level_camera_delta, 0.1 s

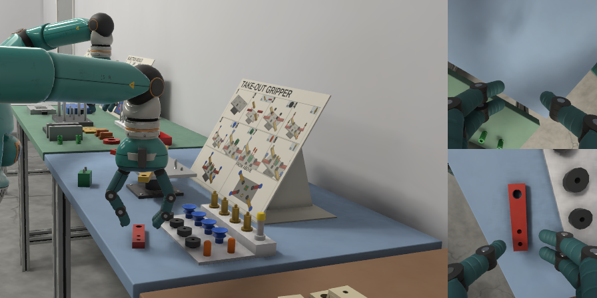R -132 318 972, 0 100 0, 99 0 14, 38, tips 0 -28 146, 12 27 147, -12 28 147. L -353 212 1671, 0 100 0, -57 0 -82, 41, tips 0 30 145, 12 -29 146, -12 -29 146. Base. Camera 1217, 1 19 98, 100 -5 0

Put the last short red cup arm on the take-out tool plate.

R497520500500500500494t500505499i500496499m500496499 L500500500500500500499t500500500i500500500m500501500 B500500500
